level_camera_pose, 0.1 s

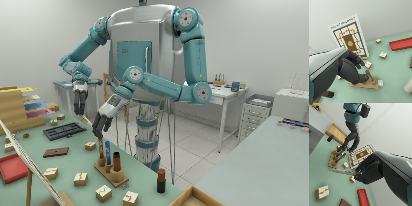R -298 237 668, 0 93 -36, 27 -35 -90, 8, tips 15 36 124, 22 57 126, 4 59 125. L -180 270 558, -30 95 8, 28 1 96, 28, tips 15 -25 125, 24 -68 125, 6 -69 125. Base. Camera 417, 0 28 96, 100 -1 0
R426559417500593464527465410008t500500500i500500500m500500500 L455567390470595508528501596028t500500500i500500500m500500500 B500500500

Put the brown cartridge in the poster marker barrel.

R426559417500593464527465410000t501511497i499492497m500497499 L454571390470595508528501596028t500499500i500499500
